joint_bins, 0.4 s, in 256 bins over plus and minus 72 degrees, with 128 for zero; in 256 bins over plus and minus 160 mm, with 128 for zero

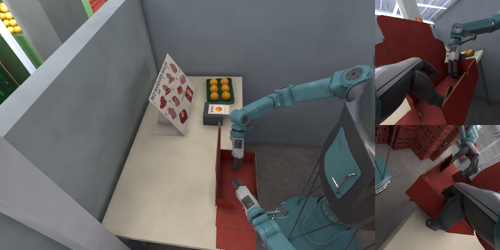R joints 51 30 -52 88 72 -71 -54, 496 -108 21, 11 -7 -99, -3 100 -7, 51, tips 15 14 124, 21 80 125, 4 80 125. L joints 72 51 -103 105 67 9 23, 465 64 68, 5 -65 -76, -70 52 -49, 68, tips 16 -6 125, 21 -88 125, 4 -89 125. Torso joints 277. Base. Camera 543 503 952, 18 -65 -74, -98 -16 -10

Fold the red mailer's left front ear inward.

128 128 128 128 128 128 128 142 128 128 128 128 128 128 128 128 128 144 122 107 126 116 139 144 183 128 129 127 128 128 128 128 128 128 128 128 128 128
